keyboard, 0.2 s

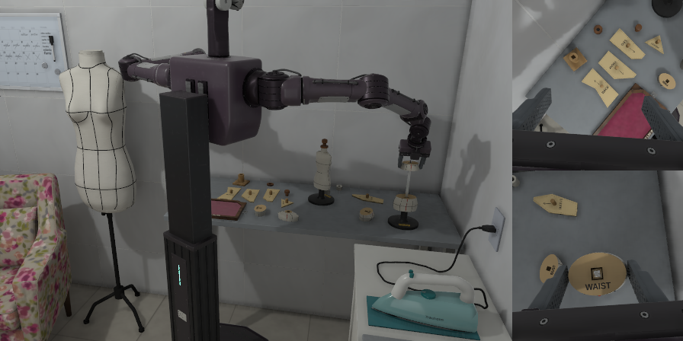R 620 554 1607, 10 87 48, 98 0 -20, 70. L -148 424 1930, 35 92 17, 40 1 -91, 110. Base. Camera 816, 0 34 94, 100 0 0

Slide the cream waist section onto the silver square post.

R> d2 f33 x4 L> d2 f1 w1
